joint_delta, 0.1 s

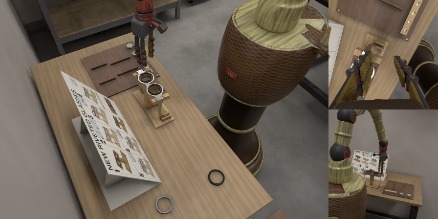R joints 24 14 36 99 1 29 44, 493 -203 188, 1 0 -100, -93 -36 -1, 45. Torso joints 415. Base. Camera 860 465 858, -34 -49 -80, -83 56 1

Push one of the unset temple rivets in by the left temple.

R550516512496491478334467 B500500500
